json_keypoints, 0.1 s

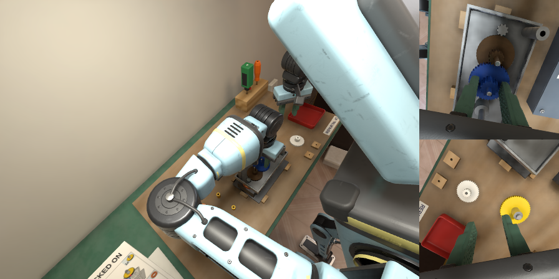R 400 -199 164, -1 0 -100, 64 76 0, 38. L 381 5 114, 1 0 -100, 100 -1 1, 31. Base. Camera 210 320 706, 51 -37 -78, -74 -65 -17
{"right": {"points": [400.2, -199.4, 284.3, 380.9, -221.1, 164.3, 418.3, -176.7, 164.3]}, "left": {"points": [380.0, 4.3, 233.8, 406.0, 4.4, 114.0, 355.4, 4.7, 113.7]}, "base": [0.0, 0.0, 0.000]}

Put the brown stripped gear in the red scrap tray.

{"right": {"points": [400.4, -199.1, 284.1, 381.1, -220.8, 164.1, 418.5, -176.4, 164.1]}, "left": {"points": [379.9, 4.5, 234.1, 390.4, 4.6, 114.2, 370.4, 4.7, 114.1]}, "base": [-0.1, -0.1, 0.000]}
